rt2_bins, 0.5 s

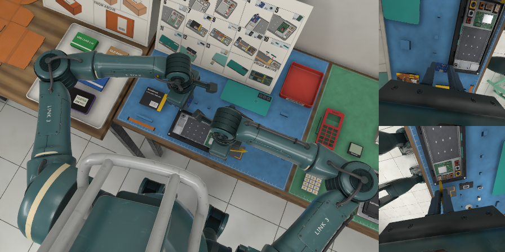R 352 -68 65, 0 -9 -100, 100 0 0, 7. L 446 94 45, 0 -10 -100, -100 8 -1, 30. Base. Camera 128 -62 949, 26 12 -96, 40 -92 -1

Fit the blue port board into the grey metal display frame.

0 128 128 128 128 128 128 255 85 124 123 129 128 142 192 128 128 128
